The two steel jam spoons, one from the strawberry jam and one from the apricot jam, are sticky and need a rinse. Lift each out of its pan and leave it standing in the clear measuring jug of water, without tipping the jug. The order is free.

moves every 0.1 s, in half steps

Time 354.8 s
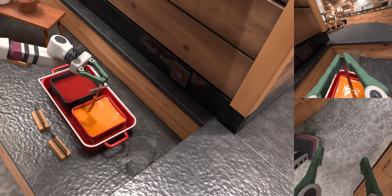C547 R467733172500600500495500400100e416685206 L492691442585523453453496412004e390670442

hold
hold
hold
hold
hold
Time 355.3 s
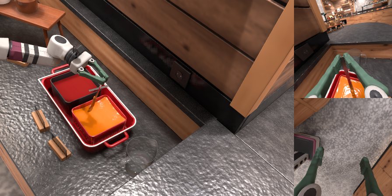C547 R467733172500600500495500400100e416685206 L492691442585523453453496412004e390670442

hold
hold
hold
hold
hold
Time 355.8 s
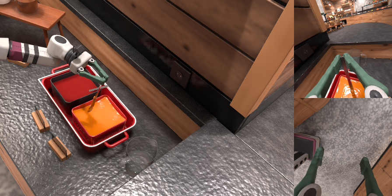C547 R467733172500600500495500400100e416685206 L492691442585523453453496412004e390670442

hold
hold
L507480488501504503500
L517460475505508504500
L532450457508510501500
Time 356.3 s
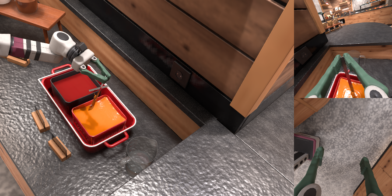C547 R467733172500600500495500400100e416685206 L494686439583526451449497414004e392667443

L543448440511512500500
L553458429512510498500
L559472425512506497500
L563486421511504494500
L562496418512504492500
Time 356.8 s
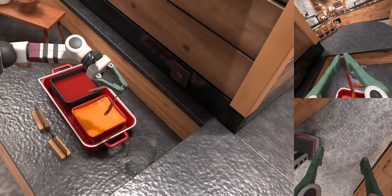C547 R467733172500600500495500400100e416685206 L508677420580529448444507418004e406672441

L557502414513504490500
L554504412514504489500
L550504411513504484500
L546506409513504480500
L543510412512504477500
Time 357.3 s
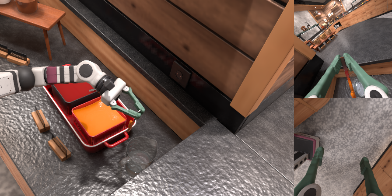C547 R468733172500600500495500400100e416685206 L525679394583522449444528422004e423686430

L536510418511506479500
L526508435508504482500
L516508454506504487500
L505504478503502493500
L501500494
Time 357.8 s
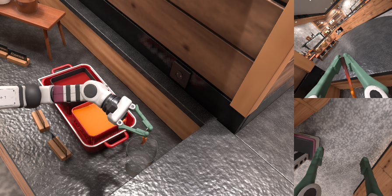C547 R468733172500600500495500400100e416685206 L530680381584515448446539425004e430695419

hold
hold
hold
hold
hold
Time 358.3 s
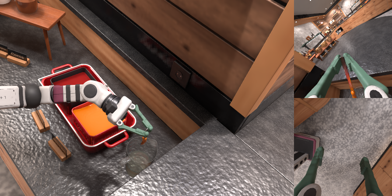C547 R468733172500600500495500400100e416685206 L530680381584515447446539425004e430696419

L499500502
hold
hold
hold
hold
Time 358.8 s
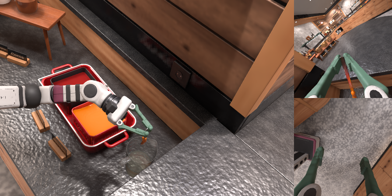C547 R468733172500600500495500400100e416685206 L530681381584515447446539425004e430696419

hold
hold
hold
hold
hold
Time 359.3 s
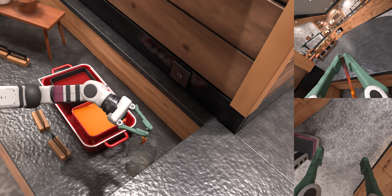C547 R467733172500600500495500400100e416685206 L530681381584515447446539425004e430696419

L498518499
L498540499
L499562502
L501578503
L499588502
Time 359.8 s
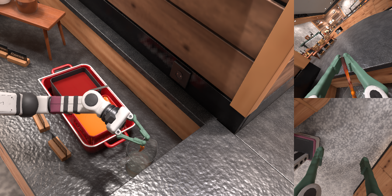C547 R467733172500600500495500400100e416685206 L530696381584515447446539425004e427702414

L500590500
L500588500
L500582500502500501500
L498566499
L498550499
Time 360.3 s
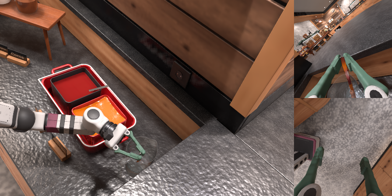C547 R468733172500600500495500400100e416685206 L530717381584515447446539426004e425711405

L499536502
L499524502
L500512500
hold
hold
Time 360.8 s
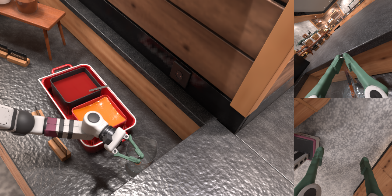C547 R467733172500600500495500400100e416685206 L530721381584515447446540426001e425712402

hold
hold
hold
L498498499
L498498499500500500540
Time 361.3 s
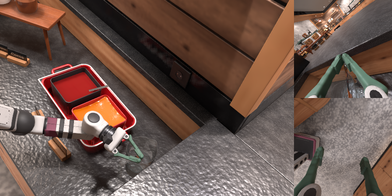C547 R467733172500600500495500400100e416685206 L530722381584515447446539426000e425712402

L500500500500500500540
L502500501500500500540
L500500500500500500540
L500500500500500500537
hold
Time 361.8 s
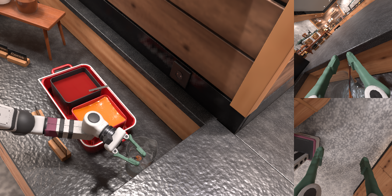C547 R468733172500600500495500400100e416685206 L530722381584515447446539426022e425712402

hold
hold
hold
hold
hold
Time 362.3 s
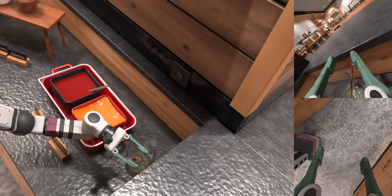C547 R467733172500600500495500400100e416685206 L530722381584515447446539426042e425712402

hold
L480486511
L461474524
L445472546501496503500
L439474565501490507500
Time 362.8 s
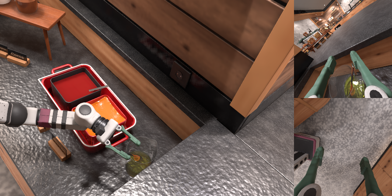C547 R468733172500600500495500400100e416685206 L521717389585518450447539425042e417711410

L447488577501482513500
L459506585500476520500
L466516588501472522500
L471518588503472523500
L471518586503472523500
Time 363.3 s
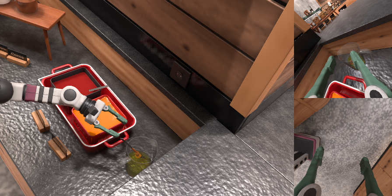C547 R468733172500600500495500400100e416685206 L510719412589536471460531414042e402701426

L471518586503472523500
L469518587503472523500
L469518587503470523500
L469516587501470522500
L469518587501472522500
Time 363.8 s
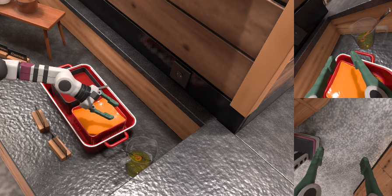C547 R467733172500600500495500400100e416685206 L501724436584555496478526406042e397686436

L468518589502472525500
L468518589502470525500
L469518587503470523500
L469516587503470523500
L466516588502470525500
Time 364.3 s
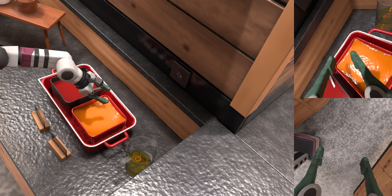C547 R467733172500600500495500400100e416685206 L493729460567572518499526403042e398677440

L467516586502472525500
L468516582503474523500
L470514574504474521500
L477512558504480517500
L486508537502486510500
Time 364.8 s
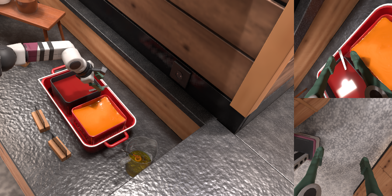C547 R468733172500600500495500400100e416685206 L485733480547582532515529405042e404676440

L492504518502494505500
L496500505501498503500
L500500500
hold
hold
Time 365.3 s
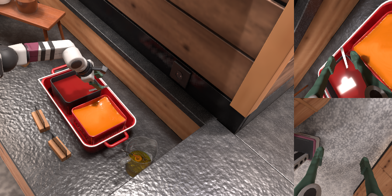C547 R467733172500600500495500400100e416685206 L484733481545583534516529406042e406676440

hold
hold
hold
hold
hold
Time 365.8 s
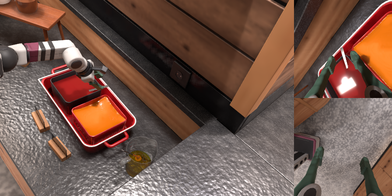C547 R467733172500600500495500400100e416685206 L484733481545583534516529406042e406676440

hold
L511518509
L524536519
L532546523
L530546522
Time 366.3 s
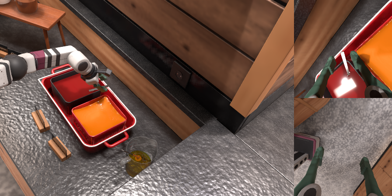C547 R467733172500600500495500400100e416685206 L489741485545583533516529406042e414681436

L521538516503500499500
L514526508
L507514505
L501508503502500501460
L502508501499500502460
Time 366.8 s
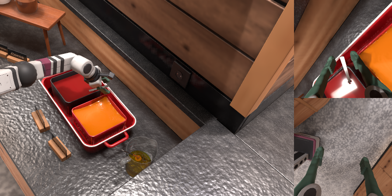C547 R467733172500600500495500400100e416685206 L492745487545582534516530406042e424683431

L501508503499500502460
hold
hold
L502502501500500500464
hold
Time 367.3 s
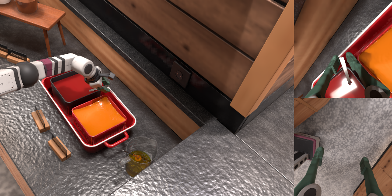C547 R468733172500600500495500400100e416685206 L492746487545583534516530406019e424683431

hold
hold
L500498500
hold
hold
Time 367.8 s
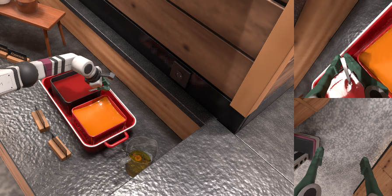C547 R468733172500600500495500400100e416685206 L492746487545583534516530406006e424683431

hold
hold
L499490502498498495500
L498480505497498488500
L497472507495500482500
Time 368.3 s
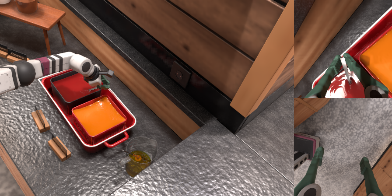C547 R468733172500600500495500400100e416685206 L492743488550581533518527405005e421683432

L498466510494500480500
L498458510491500474500
L498450510491500470500
L496446509491502466500
L494448508492504464500
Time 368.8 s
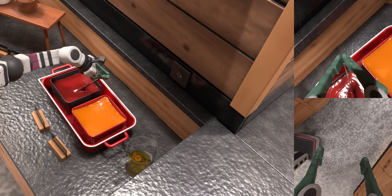C547 R468733172500600500495500400100e416685206 L491730490570567526523513404000e411683436

L491452505491506466500
L488452502493508466500
L491468500497506477500
hold
hold
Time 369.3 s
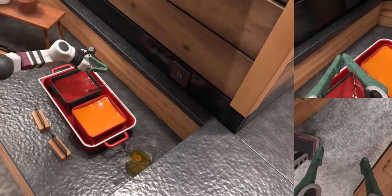C547 R467733172500600500495500400100e416685206 L489722491583552520521505402000e402684437

L500500500
hold
hold
L500500500
hold
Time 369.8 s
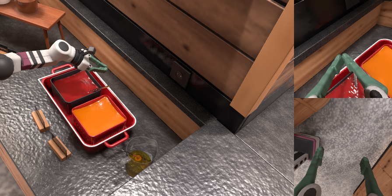C547 R467733172500600500495500400100e416685206 L489722491583552520521505402000e402684437

hold
hold
L501482492498510510540
L502462481494518524540
L500452470494522539540
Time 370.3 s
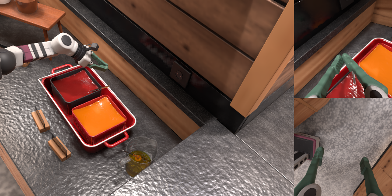C547 R467733172500600500495500400100e416685206 L489718489579559513513504401000e404679439

L499454462497522551540
L496476463507510560536
L494504465520494559500
L495534472536478548500
L494556478544468534500
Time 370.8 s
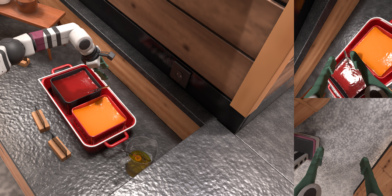C547 R467733172500600500495500400100e416685206 L489718479538588528509526404042e413667440

L496566485547464518500
L500564489545464507500
L501552492535472500500
L500534496523482497500
L496518498512490498500
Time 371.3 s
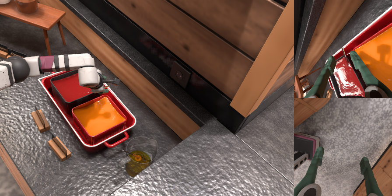C547 R468733172500600500495500400100e416685206 L489731476524575562530555422042e416682435

hold
L500500500500500500500
hold
L501502503
L504518515
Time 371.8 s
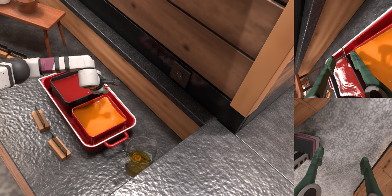C547 R468733172500600500495500400100e416685206 L489732476523575562531555423042e416683434

L509534530
L512542538
L514544539
L511536529
L507524518
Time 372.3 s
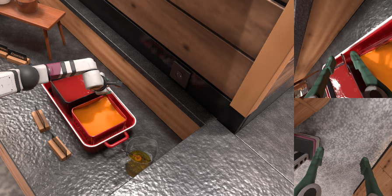C547 R468733172500600500495500400100e416685206 L492743485523575562531555422042e424685430

L502510510
hold
hold
L501504503503500499460
L501504503503500499460
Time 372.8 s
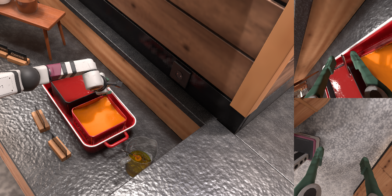C547 R467733172500600500495500400100e416685206 L492743486524574563531556423042e426685429

L499504502500500500460
hold
hold
L502502501500500500465
hold
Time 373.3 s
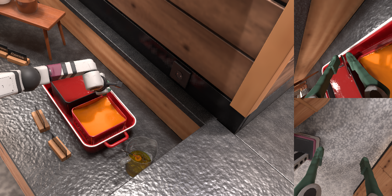C547 R468733172500600500495500400100e416685206 L492744486523574563531555423014e426685429

hold
hold
hold
hold
hold
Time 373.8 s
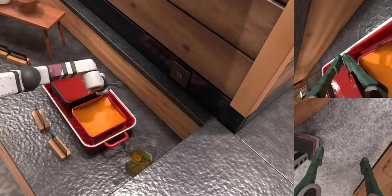C547 R468733172500600500495500400100e416685206 L492744486523574563531556423003e426685429

hold
hold
L500492500497502497500
L500486500492504492500
L498482499491506490500
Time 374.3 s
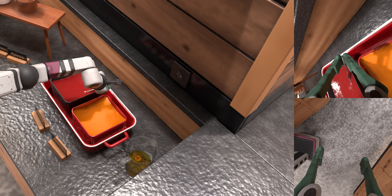C547 R468733172500600500495500400100e416685206 L492742486526575560531553421003e424685430

L498482499490508489500
L501476498487510485500
L502470496484512482500
L499466497483516479500
L499462497482518477500
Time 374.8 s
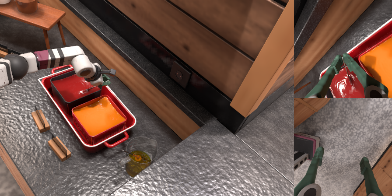C547 R468733172500600500495500400100e416685206 L492734485546577545528535411003e415680436

L499462497480518476500
L499464497483518475500
L499464497483518473500
L496464498483518473500
L494462499485518474500
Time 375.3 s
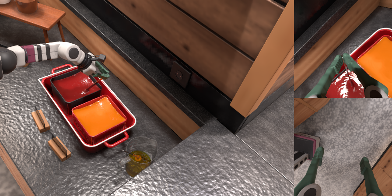C547 R467733172500600500495500400100e416685206 L491724485569569522518514403003e405678439

L490456502487518475500
L484444502487520475500
L477430503487520475500
L470416504487520475500
L465408505489518476500
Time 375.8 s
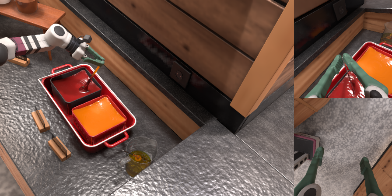C547 R467733172500600500495500400100e416685206 L484706486585552501501499400003e398674441

L464410502491516476500
L467418501492514479500
L476436500494510484500
L484458502496506489500
L493480501
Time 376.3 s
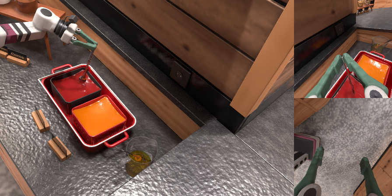C547 R467733172500600500495500400100e416685206 L477689487591539490491495401003e391664443

hold
hold
L501500498
hold
hold
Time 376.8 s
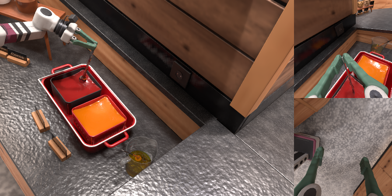C547 R467733172500600500495500400100e416685206 L477689487592539490491494401003e391663443

hold
hold
hold
hold
hold
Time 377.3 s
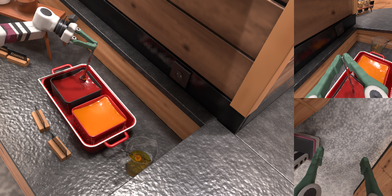C547 R467733172500600500495500400100e416685206 L477689487591539490491494401003e391663443

hold
hold
hold
hold
hold
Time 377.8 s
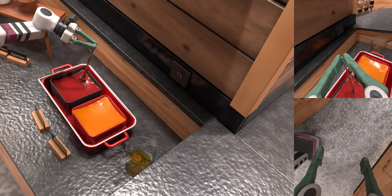C547 R467733172500600500495500400100e416685206 L477689487591539490491494401003e391663443

hold
hold
hold
hold
hold
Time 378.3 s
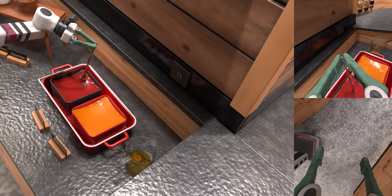C547 R467733172500600500495500400100e416685206 L477689487592539490491494401003e391663443

hold
hold
hold
hold
hold
